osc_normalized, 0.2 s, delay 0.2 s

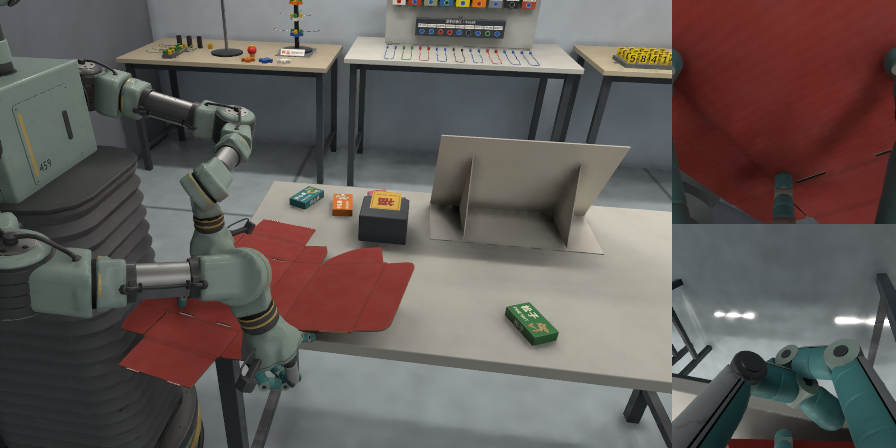R 657 -313 811, 29 0 -96, -77 60 -23, 89, tips 0 30 94, -14 -7 112, -97 56 128. L 429 -41 794, 0 0 -100, 98 -20 0, 142, tips 0 83 147, 72 -42 146, -71 -41 147. Base. Camera 808 -880 1469, -12 86 -50, 99 15 1

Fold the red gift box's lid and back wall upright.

[0.076, 0.076, -0.004, -0.009, -0.001, 0.072, -0.26, 0.000, -0.003, -0.011, 0.000, 0.000, 0.000, 0.000, 0.000, 0.000, 0.005, 0.009, 0.000, 0.009, 0.007, 0.073, -0.89, 0.000, 0.000, 0.000, 0.000, 0.000, 0.000, 0.000, 0.000, 0.000, 0.000, 0.000, 0.000]
